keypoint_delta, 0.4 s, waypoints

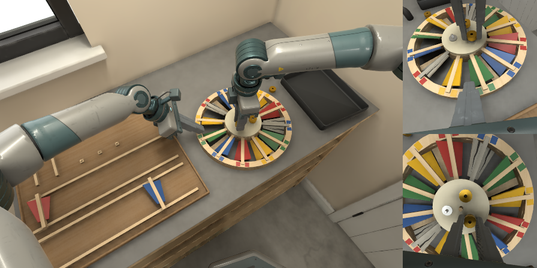R 102 625 408, 0 100 0, 12 0 -99, 23. L -27 646 400, 60 79 14, 23 0 -97, 0. Base. Camera 1549, -3 86 51, 100 3 0

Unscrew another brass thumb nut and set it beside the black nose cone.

R501501501486500464512500534 L500504500500501499500501499 B500500500
